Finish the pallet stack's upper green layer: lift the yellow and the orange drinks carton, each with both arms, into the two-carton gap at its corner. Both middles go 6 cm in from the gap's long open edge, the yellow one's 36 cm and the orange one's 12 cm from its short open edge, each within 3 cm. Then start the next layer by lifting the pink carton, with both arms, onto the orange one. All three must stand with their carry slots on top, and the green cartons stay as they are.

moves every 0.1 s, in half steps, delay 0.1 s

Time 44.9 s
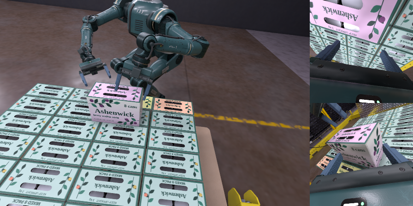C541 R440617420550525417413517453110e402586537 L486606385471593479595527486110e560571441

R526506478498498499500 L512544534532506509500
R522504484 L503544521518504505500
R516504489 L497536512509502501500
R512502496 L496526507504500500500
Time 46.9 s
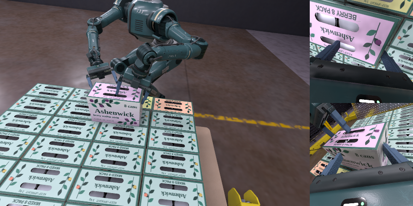C541 R448619414543526413410515460110e410587532 L483616391471596495595528490110e557572439

hold
hold
R552492497 L466488512
R552484497 L466480512
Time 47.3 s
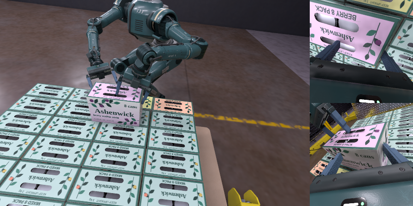C541 R448619413543526413410515460110e410587532 L483616391471596494595528489110e557572439

R553470499 L465466511
R552456500 L466450512
R556440502 L468440513
R557436503 L470440514
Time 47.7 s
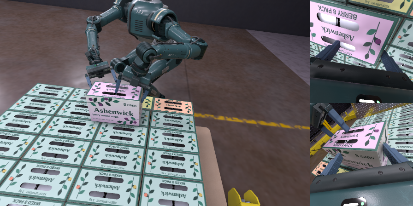C541 R447615413543527414410517460110e409582532 L482611391470595495595529489110e557572439

R556446502 L468450513
R557458501 L468460513
R557468501 L470470514
hold
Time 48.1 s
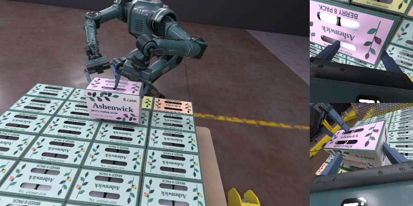C541 R447610413543528414410517461110e408577532 L482607391470595495595529489110e556571439

hold
L468480513
R557476503 L470480514
R568476508 L481480519
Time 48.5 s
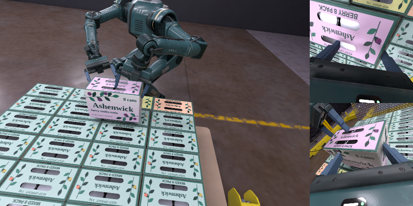C541 R447610413543528414410518461110e408577532 L482607391470595495595529489110e556571439

R583476515 L496480528
R604478527492476497500 L518482538500502512500
R619478536491476496500 L535482546
R635476542491476496500 L552484552502502511500
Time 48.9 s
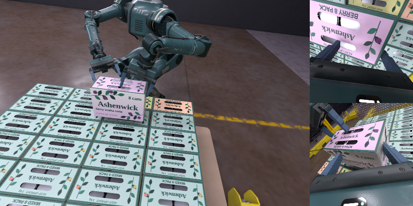C541 R456611418544528414410518460110e406576532 L491607396470595495595529490110e565569444

R642476546489474498500 L560482558502502511500
R647476549 L564484560501502510500
R646478551491474496500 L562484559501500510500
R646478551 L566484559e568484579
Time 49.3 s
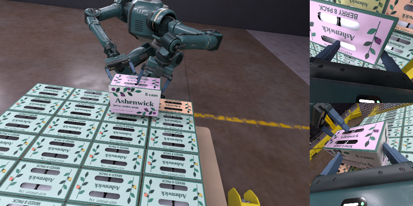C541 R475611427545527415411517458110e408572531 L510607406470595494595529492110e582564458

R646478551491474496500 L565484558501502510500e561492582
R645476552489474495500e536534481 L563486557501502510500e554494582
R642478553489474495500e538536482 L563486557501502510500e546494584
R637480550492474495500e543532480 L558490554501502510500e539498584
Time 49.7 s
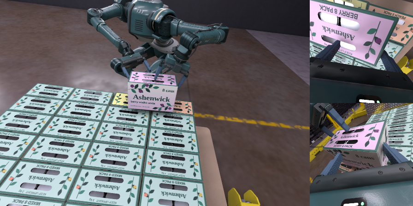C541 R493612436547527416412517456110e413573528 L529608416470595493595529494110e594562476

R631484548491472496500 L553494551501500510500e532504580
R611492538 L533502540e520508558
R591498528e531568496 L515510529e509506537
R575506517e524584503 L495518516
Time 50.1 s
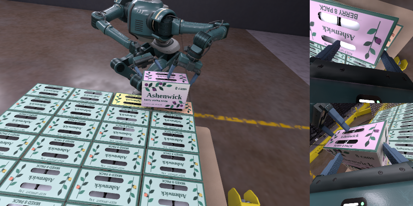C541 R507615442549527417413517454110e419579526 L543611423471595493596529495110e598562490

R559508507e522576507 L481520507
R551504502e523556505 L473516502
R549496501e521542504 L471508500
R547498504 L472504503
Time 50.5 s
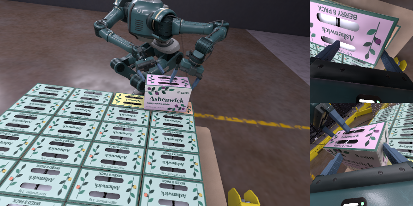C541 R509619441550526417413515452110e421590527 L545616422471595492596529495110e599562491

R547498509 L475502505
L488498507
R546496513 L504498505
L519498503
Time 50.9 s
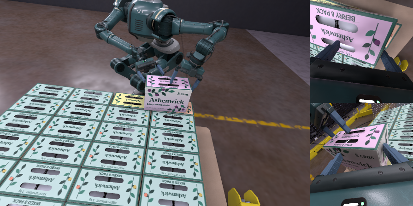C541 R510619440551524417414514451110e422592528 L546616422469595492595531494110e599563491

L529498500
L526498500
L523498498
hold
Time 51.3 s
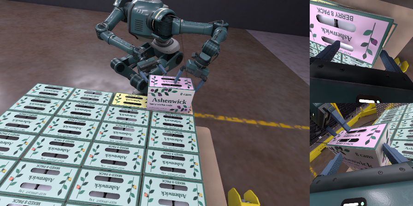C541 R513619441555523419416515448110e423592527 L551616422466594494594533494110e599564493

L504500500
hold
hold
L507494497
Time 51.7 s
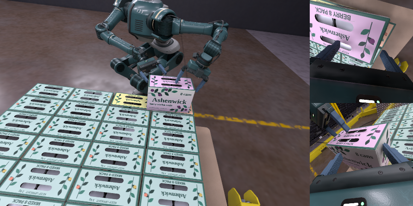C541 R513619441555523420416515447110e423592528 L552616422466594494594534494110e599564494

R518498505499490497500 L516488498
R519498507500486496500 L527476496
R521496509500482493500 L536464492
R524496511501474491500 L543450485
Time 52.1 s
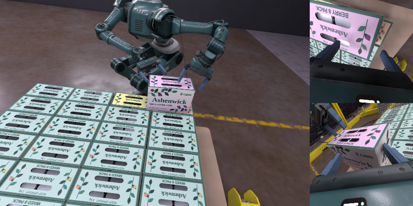C541 R513619441558522421418516445110e422593528 L557611421466594494594534494110e599563495

R529496514499466490500 L543440480
R531496515500462488500 L542436475
R526496515500464488500 L538434470
R526496512499470490500 L533442467
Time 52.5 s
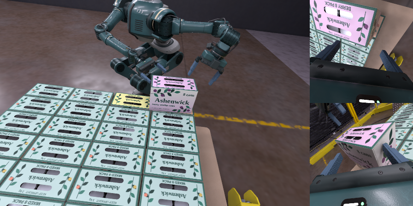C541 R515619443574518435433521429110e421594529 L566597416466594494594534494110e598560491

R527496510501476491500 L528452468
R527496510502482494500 L520464472
R525498509500488496500 L512476481
R522498507 L505490492
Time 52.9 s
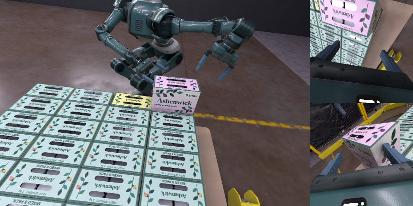C541 R517618444580516442439523424110e422595529 L570589410466594494594534493110e596558485

L502498497
hold
hold
R511496509
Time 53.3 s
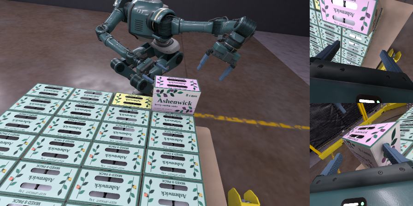C541 R517618444579516441439522424110e423595529 L571588410466594494594534493110e596558484

R501494510
R480490516
R458484518
R437478521
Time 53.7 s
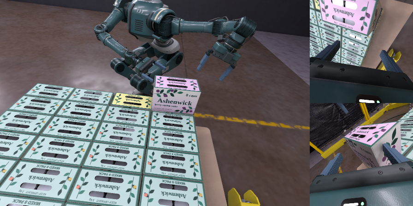C541 R513616446581515444442523422110e417594530 L571588410466594494594534494110e596558484

R431470527
R424464530500498500500
R423462531
R426462531
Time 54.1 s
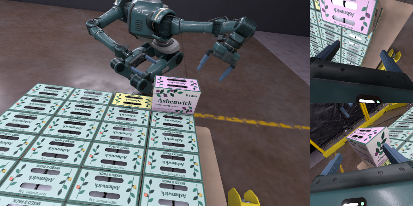C541 R497609453582515444442523422110e403587537 L571588410466594494594534494110e596558484

R436466530
R453474522
R470484514
R484492506
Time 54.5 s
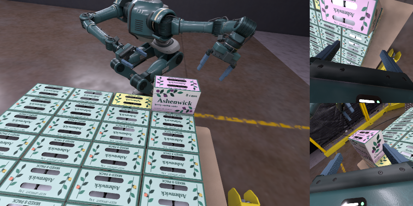C541 R486603457582515444442523422110e394582544 L571588410466594494594534494110e596558484

hold
hold
hold
hold
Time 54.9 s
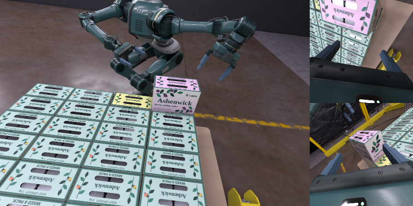C541 R486603458582515444443524422110e393582545 L571588410466594494594534494110e596558484

hold
hold
hold
hold
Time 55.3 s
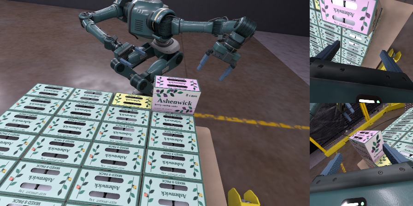C541 R486603458582515444443524422110e393582545 L571588410466594494594534494110e596558484

hold
hold
hold
hold
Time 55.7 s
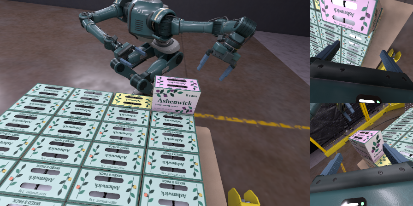C541 R486603458582515444443524422110e393582545 L571588410466594494594534494110e596558484

hold
hold
hold
hold
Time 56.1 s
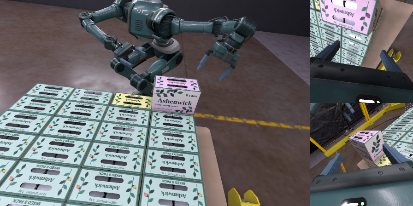C541 R486603458582515444443524422110e393582545 L571588410466594494594534494110e596558484

done
